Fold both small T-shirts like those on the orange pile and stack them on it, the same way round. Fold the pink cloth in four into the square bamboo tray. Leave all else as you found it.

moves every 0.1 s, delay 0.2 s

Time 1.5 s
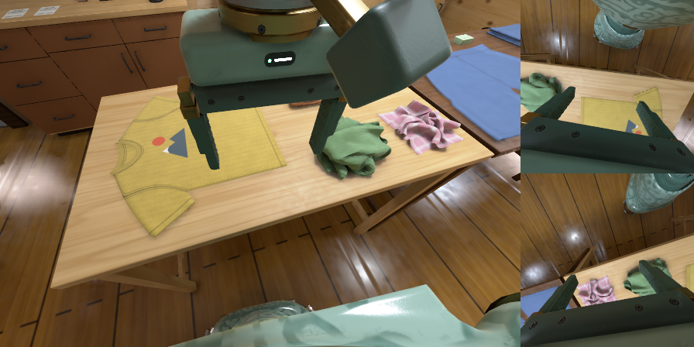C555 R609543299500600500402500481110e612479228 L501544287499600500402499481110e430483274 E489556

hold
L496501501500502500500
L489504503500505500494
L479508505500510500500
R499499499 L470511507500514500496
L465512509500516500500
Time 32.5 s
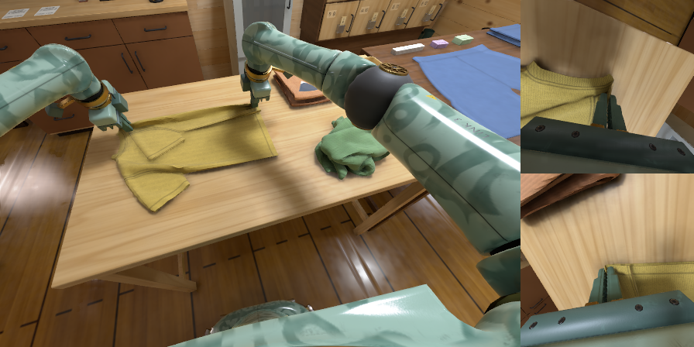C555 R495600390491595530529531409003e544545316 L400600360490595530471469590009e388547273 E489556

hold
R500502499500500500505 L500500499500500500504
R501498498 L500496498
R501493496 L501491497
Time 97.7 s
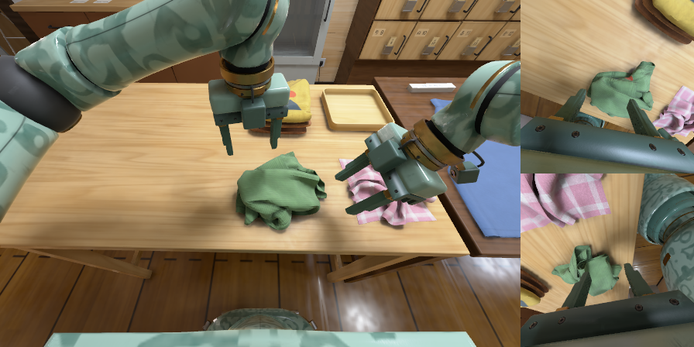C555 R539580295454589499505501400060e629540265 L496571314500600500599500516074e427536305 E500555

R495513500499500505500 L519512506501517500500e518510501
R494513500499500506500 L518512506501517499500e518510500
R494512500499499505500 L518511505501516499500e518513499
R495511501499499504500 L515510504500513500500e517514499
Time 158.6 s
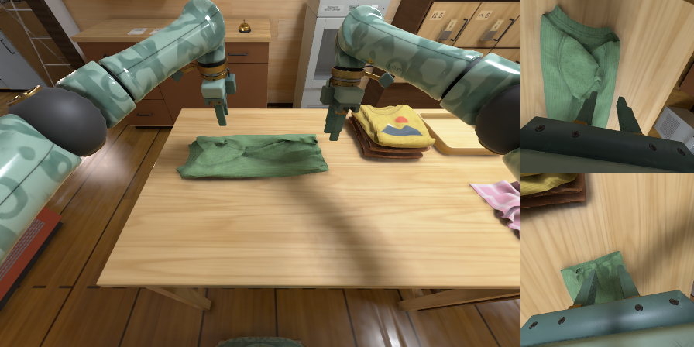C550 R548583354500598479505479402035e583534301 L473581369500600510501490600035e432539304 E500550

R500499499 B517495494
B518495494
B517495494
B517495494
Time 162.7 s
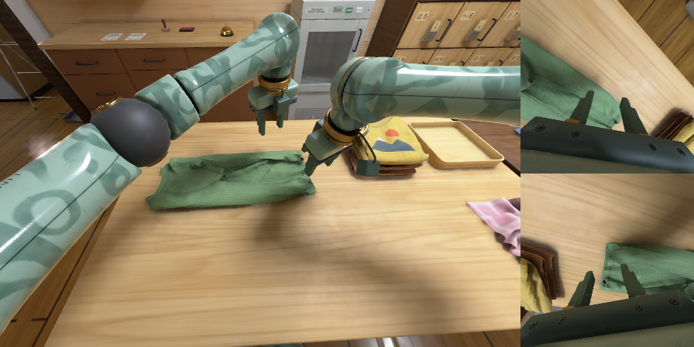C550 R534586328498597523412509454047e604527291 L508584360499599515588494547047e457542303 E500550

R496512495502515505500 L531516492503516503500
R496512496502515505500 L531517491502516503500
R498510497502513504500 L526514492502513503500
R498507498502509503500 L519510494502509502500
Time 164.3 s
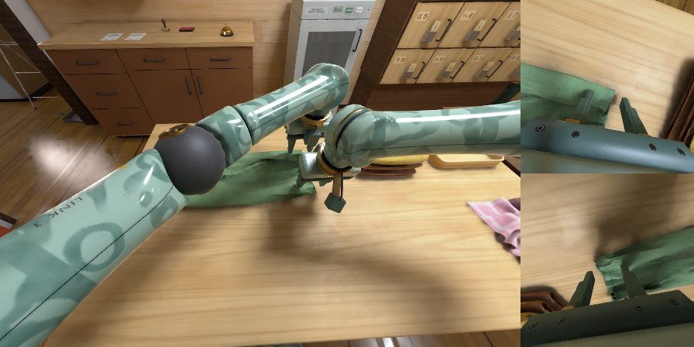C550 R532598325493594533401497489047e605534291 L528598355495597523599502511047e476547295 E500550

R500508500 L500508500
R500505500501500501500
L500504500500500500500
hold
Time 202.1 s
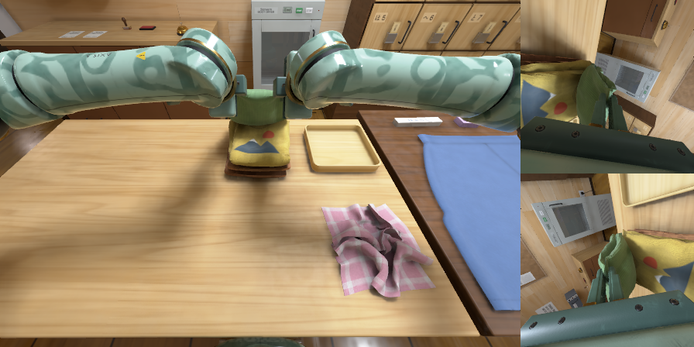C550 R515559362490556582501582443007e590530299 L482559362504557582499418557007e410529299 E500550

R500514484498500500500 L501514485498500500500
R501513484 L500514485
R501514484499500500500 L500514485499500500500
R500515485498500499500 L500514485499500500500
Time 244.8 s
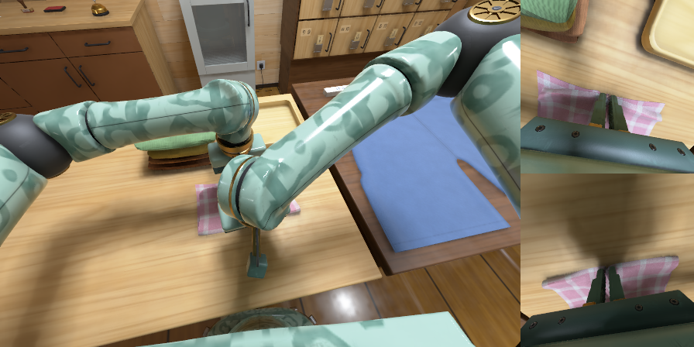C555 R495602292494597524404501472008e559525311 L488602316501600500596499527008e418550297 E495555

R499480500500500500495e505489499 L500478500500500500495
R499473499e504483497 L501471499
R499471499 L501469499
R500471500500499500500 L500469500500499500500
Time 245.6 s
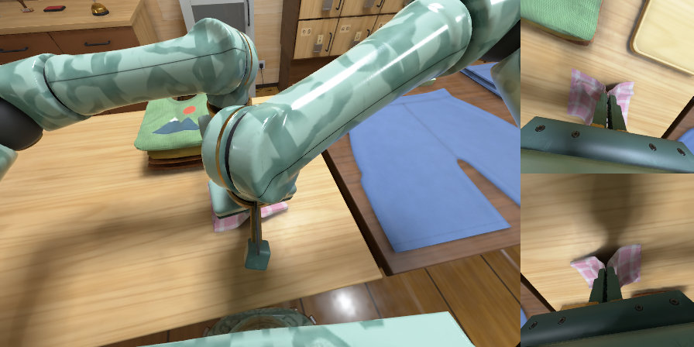C555 R495584292494597523405501470003e562513308 L488584316501600501595498531004e417536298 E495555

R507472514502488497500 L496472509502487497500
R507476516502488496500 L496476509501487496500
R507482516503488496500 L497482510502488496500
R506488515503488497500e512504500 L498487510503488496500
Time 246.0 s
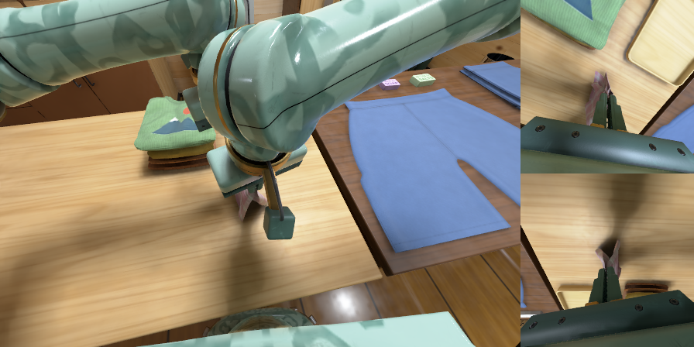C555 R497571297494597524411506455003e568507306 L486572319505600504589493546004e415527296 E495555

R507491515504488497500e511507501 L500490509503488497500
R508492516504487497500 L501491508503487497500
R507492516504487497500 L501492508503488497500
R507493516504488497500 L501493508504488497500
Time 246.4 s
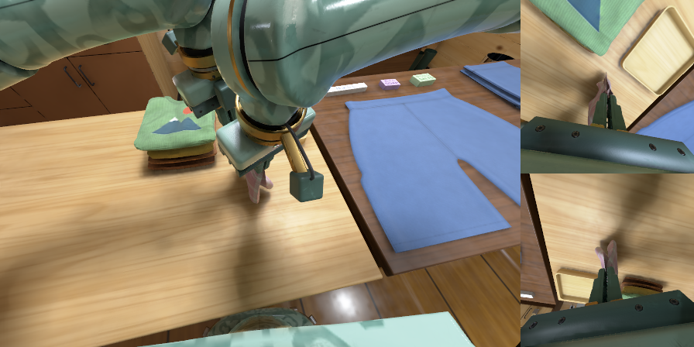C555 R500566303495596527421513440003e573507305 L486566323510599508579487560004e413524295 E495555

R507493516504488497500 L500493509504488497500e500500500
R508494516504488497500 L500494509504487497500e500500500
R508495517504488497500 L501495509503487497500e499498499
R508495518504488497500 L501495509503488497500
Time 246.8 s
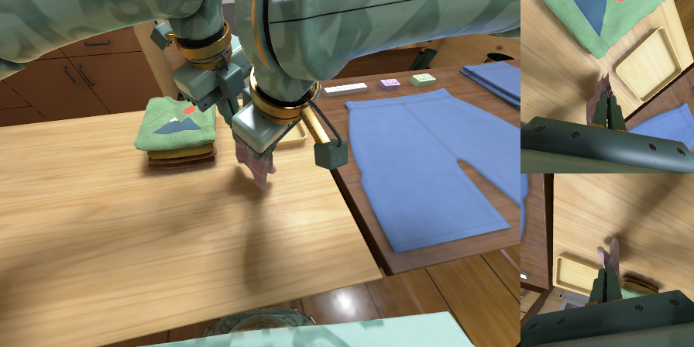C555 R503563310493595531434519428003e578510305 L486563327512598516567481572004e412522295 E495555

R507495518504488497500 L501495509504488496500
R507496518504488497500 L501496510504488496500
R507498518504488497500 L501497510504488497500
R508498519505488497500 L501498510503488497500
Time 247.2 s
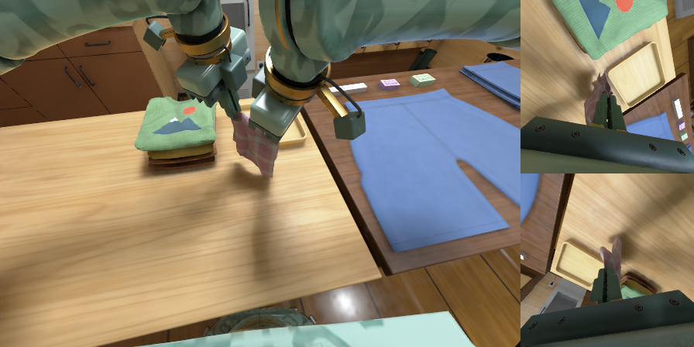C555 R506562318492594534448526418003e582514305 L486562331513597523552474582004e412521294 E495555

R508499519505488498500 L502499510504488498500
R508498520505488499500e513521500 L502499510505488499500
R509499521505488499500 L504499510505487499500
R510499521505488500500 L506499510505487499500
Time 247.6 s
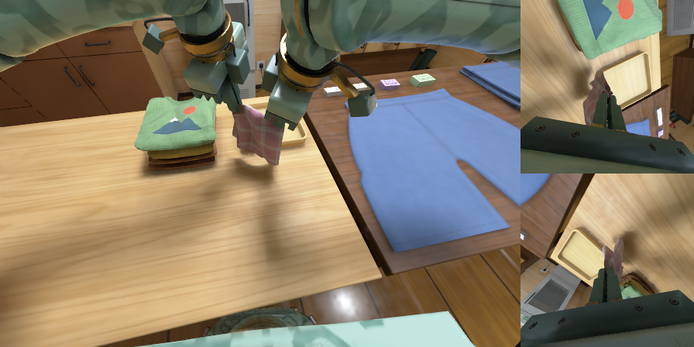C555 R509561326489592538464532412003e587520305 L487561335512595530536468588004e413520294 E495555

R510498521506488500500 L508499510505488499500
R510498521506488500500 L509498510505488499500
R509499522506488500500 L509499511505488500500
R509499523505488500500 L509499511505488500500
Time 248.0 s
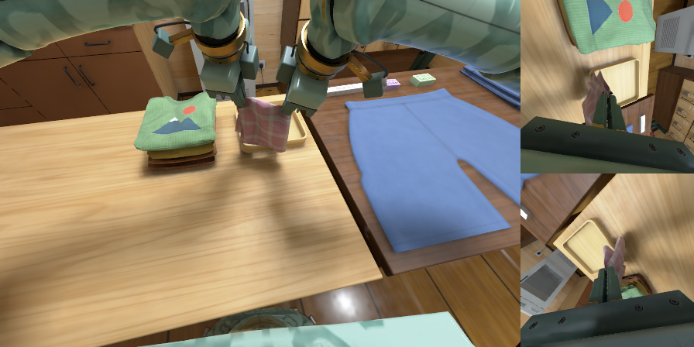C555 R513561335483589542480538410003e593528304 L489561340507592538520461590004e417518295 E495555

R509499523506488499500 L509499512505488499500
R508498524506488499500 L509498512505488499500
R507499524506488500500 L507499512505488499500
R505498524505488500500 L506499513505488500500
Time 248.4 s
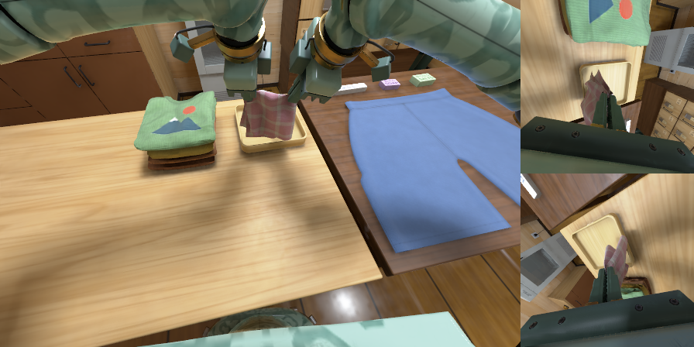C555 R517561344476586544497545411003e597535303 L493561345500589545504455589004e424515296 E495555

R503498524506488500500 L504499515505488500500
R500498524506488500500 L502499515505488499500
R499500526507491500500 L499499517506491499500
R497500527507495500500 L497500520507495501500
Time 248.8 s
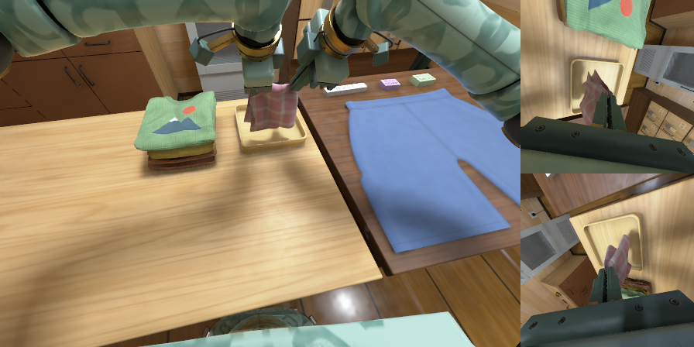C555 R519560355468584545512551415003e598541302 L495560351492586550488449585004e431514297 E495555

R496502528508498501500 L496503524507498501500
R494504529508500502500 L495505528507499501500
R493506530508501502500 L494507531508500501500
R492507530508501502500 L493508532508500502500
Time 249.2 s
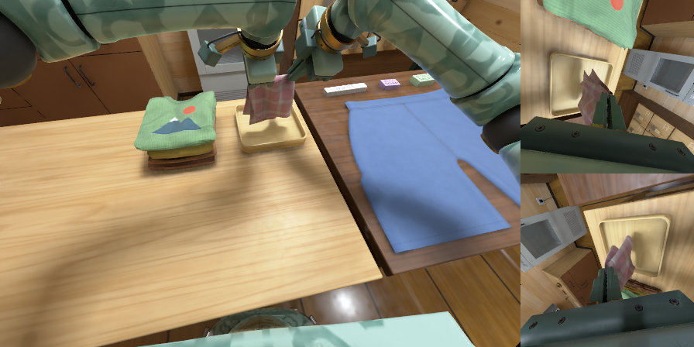C555 R518561366465579550518558421003e595545303 L494561360488581557483442579004e435515298 E495555

R493506525507500501500 L492506527507500501500
R494504518505500501500 L494504520505500501500
R496501509 L497502510
L499500503
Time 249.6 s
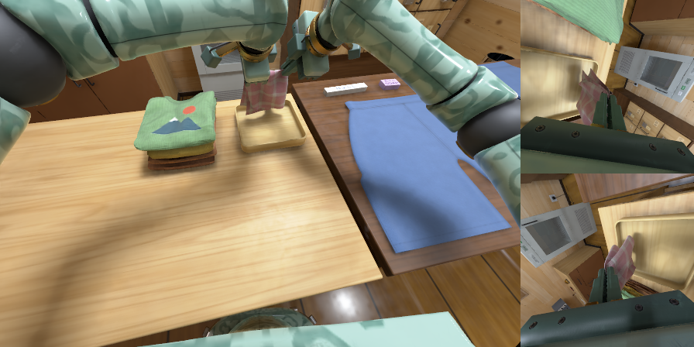C555 R515564378463573557516566426003e590550304 L491564372486575564484434574004e437521299 E495555

hold
L500499499
hold
hold
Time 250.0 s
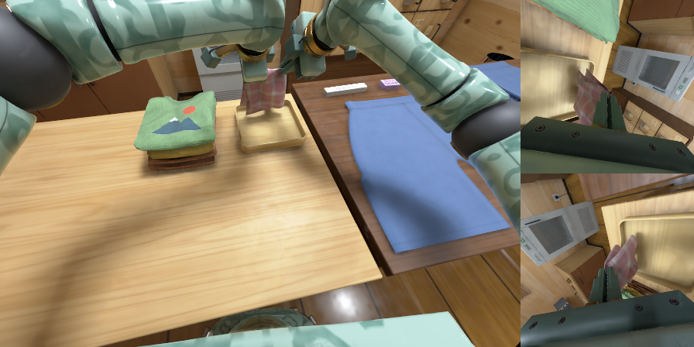C555 R515565379463572558516567427003e588550305 L491565374486574565484433573004e437522300 E495555

hold
L501499499
hold
hold
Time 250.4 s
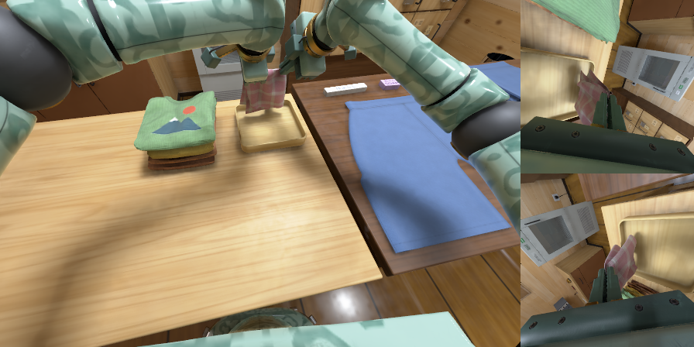C555 R515565379463572558516567427003e589550305 L491565374486574565484433573004e437522300 E495555

hold
hold
hold
hold
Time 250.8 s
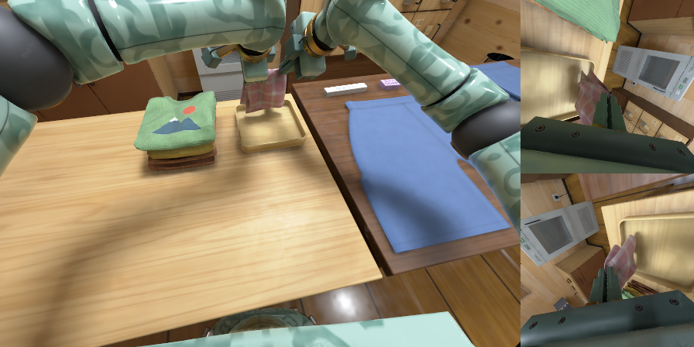C555 R515565379463572558516567427003e589550305 L491565374486574565484433573004e437522300 E495555

hold
R500503500 L500503500
R501507501 L500507501
R501513502 L501512502
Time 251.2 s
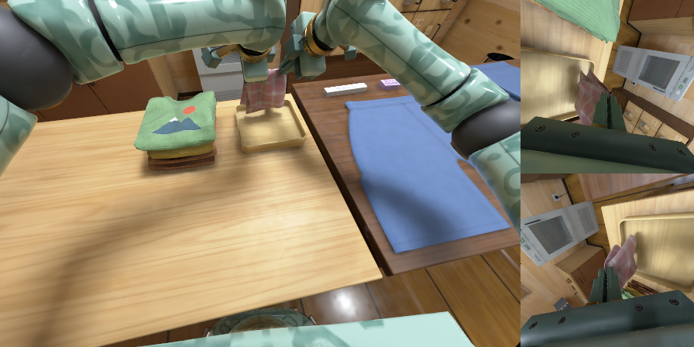C555 R515565379463572558516567427003e589550305 L491565374486574565484433573004e437522300 E495555

R502515501 L502515501
R502516498 L502516498
R502516495498500500500 L502516495498500499500
R502516492497500499500 L502515491497500499500
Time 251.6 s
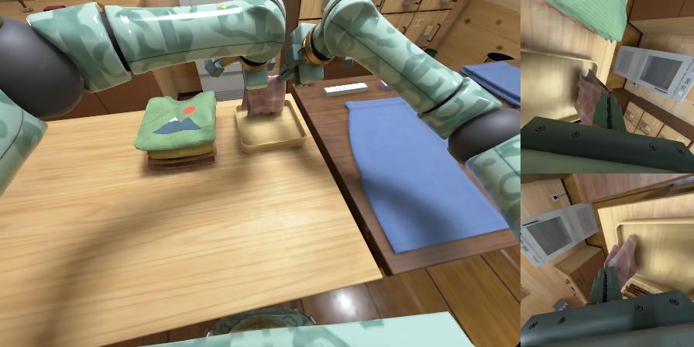C555 R515570380463572558516567427003e589553304 L491570375486574565484433573004e438525300 E495555

R502515489496500499500 L502514489496500499500
R502514487496500499500 L502514487496500499500
R503513486496500499500 L503514486496500499500
R503512486496499499500 L503513486496500499500
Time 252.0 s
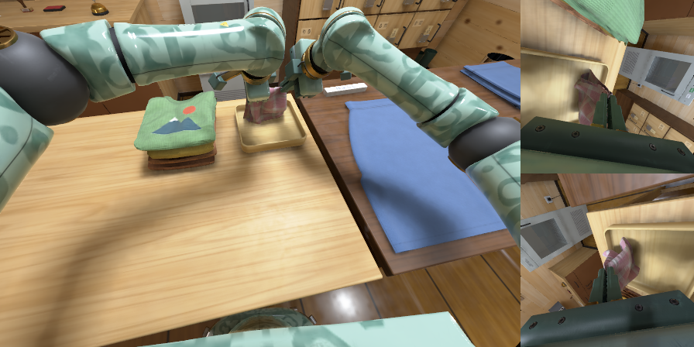C555 R516577377464575555516563424003e590556303 L492577371487577562483437576004e438528300 E495555

R503513486496499499500 L503512486496500499500
R502513486496500499500 L502512487496500499500
R502513486496500499500 L502513487496500499500
R503513486496500499500 L502513487496500499500
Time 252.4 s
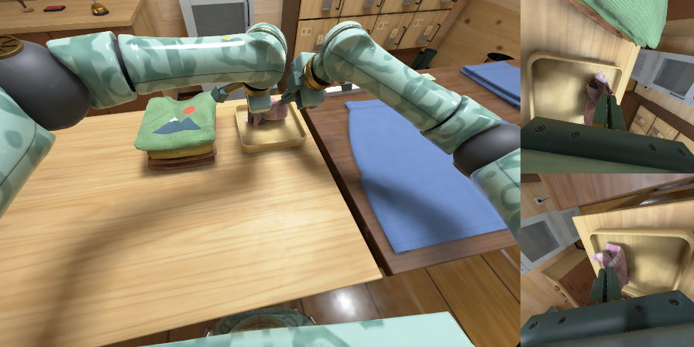C555 R517583371464579550517559421003e593558301 L493582366488581557483441579004e436530301 E495555

R503513487495500499500 L503513486496500500500
R503513487495500499500 L503513487496500500500
R502513487496500499500 L503513487496500499500e500502500
R502513487496500499500 L503513487496500499500
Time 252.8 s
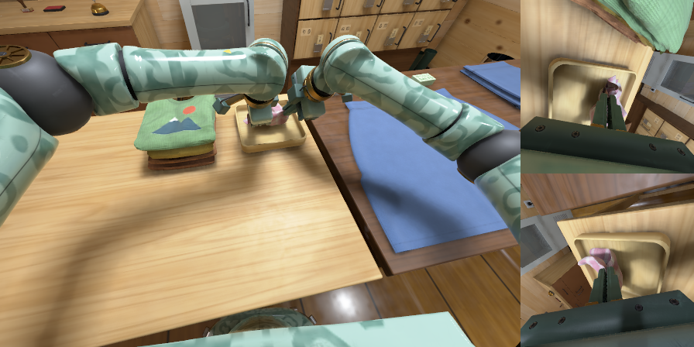C555 R518588366465582546518553417003e595559300 L494588360489584553482446582004e436532301 E495555

R503513487496500499500 L503513487496500499500
R503514487496500499500 L503514487496500499500
R503514487497499499500 L502513487496500499500
R502510489497499499500 L502510489497500499500
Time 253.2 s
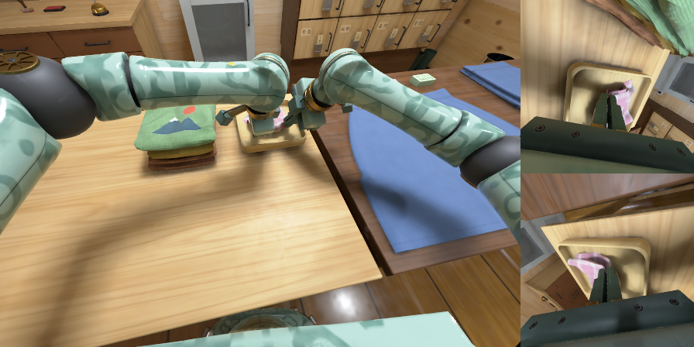C555 R519594361467585541518548414003e597561298 L496594355490587548482451585004e436534301 E495555

R501507492 L501507493498500500500
L501504496499500500500
R500501498
hold
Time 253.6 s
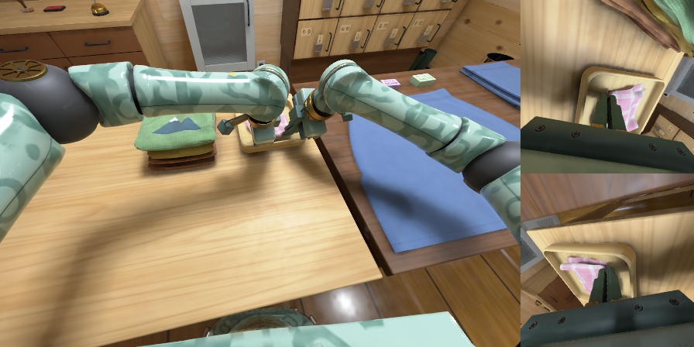C555 R520598357467587538519545413003e598562297 L496598352490589545482454587004e436536301 E495555

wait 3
R500499500500500500511 L500499500500500500510
R500499500500500500523 L500499499500500500522
R500498499 L500498499
R500496498 L500496498
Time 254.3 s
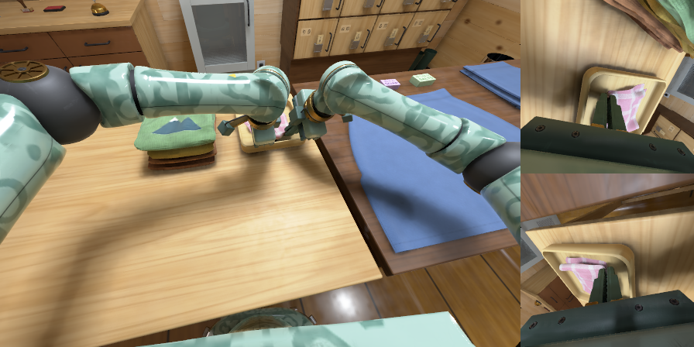C555 R520598357467587538519545413013e598563296 L496598352491589545481454587013e436536301 E495555

R501494496 L500494496
R501493494 L501493494
R502489492 L502489492
R502485491500500500504 L502484491500500500504
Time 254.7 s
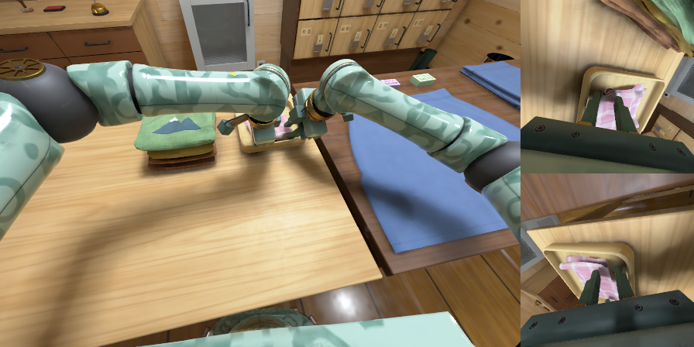C555 R520597356467587538519545413026e599562296 L497597351491589545481454587026e435535301 E495555

R502479489 L502479489
R503475488500500499507 L501475488500500500509
R508473490499501497500 L497473489498500500500
R513474493498503494508 L491473492497500499507
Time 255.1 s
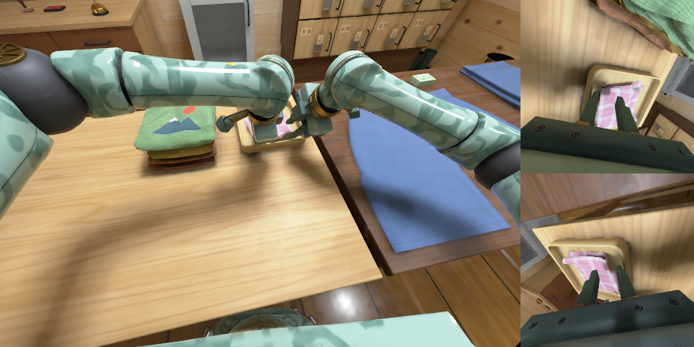C555 R521591353467586538519546413030e601559296 L497591347491589545481454587030e435531301 E495555

R515475495497504492500 L487474494496500499500
R515475495497503491507 L486474493495500499508
R516474495497503491500 L487474493495500499500
R517474495497503491508 L487474493496500499507
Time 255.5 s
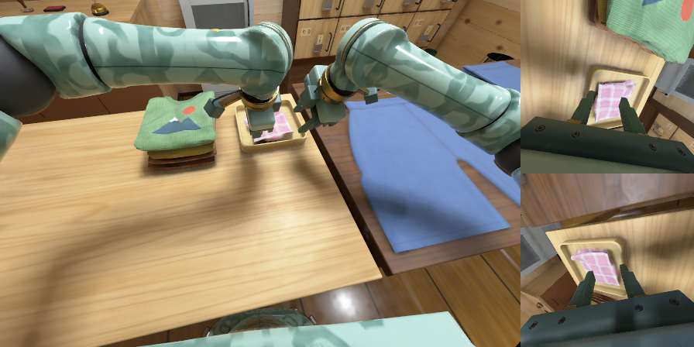C555 R526581350475589537519542411045e603550298 L494580344492591542481458589045e430523299 E495555

R516474495497504491500 L487474492496500500500
R515476495497503492500 L487475493496500500500
R509484496498502495500 L493484495
L497494498
